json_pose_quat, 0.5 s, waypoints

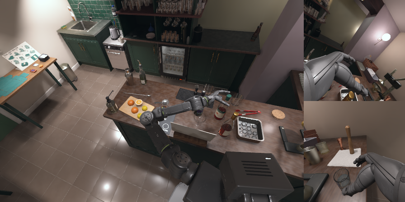R 609 -494 85, 74 10 -67, 13 -99 0, 72, tips 12 -3 104, 20 82 105, 5 82 105, -8 34 56, -18 33 50. L 548 161 446, 33 -92 -21, -94 -33 -3, 80, tips 13 7 104, 20 -85 105, 5 -85 105, -8 -34 55, -18 -33 50. Base. Camera -98 153 1141, 45 43 -79, 59 -80 -10
{"right": {"position": [0.609, -0.494, 0.085], "rotation": [0.029, -0.912, -0.061, -0.405], "gripper": 0.072, "thumb": [0.012, -0.003, 0.104], "index": [0.020, 0.082, 0.105], "middle": [0.005, 0.082, 0.105], "ring": [-0.008, 0.034, 0.056], "little": [-0.018, 0.033, 0.050]}, "left": {"position": [0.548, 0.161, 0.446], "rotation": [0.355, 0.628, -0.459, 0.519], "gripper": 0.080, "thumb": [0.013, 0.007, 0.104], "index": [0.020, -0.085, 0.105], "middle": [0.005, -0.085, 0.105], "ring": [-0.008, -0.034, 0.055], "little": [-0.018, -0.033, 0.050]}, "base": [0.000, 0.000, 0.000]}

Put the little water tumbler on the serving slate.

{"right": {"position": [0.647, -0.483, 0.053], "rotation": [0.027, -0.911, -0.059, -0.408], "gripper": 0.060, "thumb": [0.012, 0.004, 0.104], "index": [0.020, 0.074, 0.105], "middle": [0.005, 0.076, 0.105], "ring": [-0.008, 0.034, 0.055]}, "left": {"position": [0.549, 0.162, 0.446], "rotation": [0.354, 0.629, -0.459, 0.517], "gripper": 0.079, "thumb": [0.013, 0.007, 0.105], "middle": [0.005, -0.085, 0.106]}, "base": [0.000, -0.001, 0.000]}
